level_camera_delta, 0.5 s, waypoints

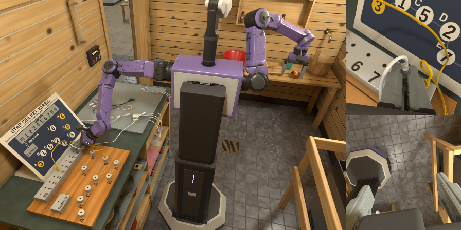R 704 662 1243, 0 100 0, 97 0 -23, 94. L -530 935 900, -79 58 -18, -22 1 98, 11. Base. Camera 1023, 0 62 79, 100 -1 0

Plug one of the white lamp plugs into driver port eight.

R499500500 L498519500500500499490
